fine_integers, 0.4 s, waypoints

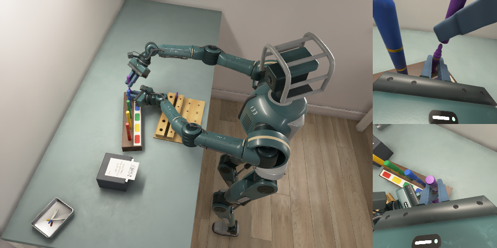R 730 -95 148, 42 58 -70, 81 -59 0, 15. L 732 -94 72, 92 -26 -29, -27 -96 0, 14. Base. Camera 291 889 1219, 7 -60 -80, -97 -22 7
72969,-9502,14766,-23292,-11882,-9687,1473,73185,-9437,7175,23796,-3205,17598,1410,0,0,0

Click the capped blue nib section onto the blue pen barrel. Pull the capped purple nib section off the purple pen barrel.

71867,-11808,18433,-22783,-12876,-9197,0,73240,-9403,7212,23795,-3207,17595,2432,-3,4,0
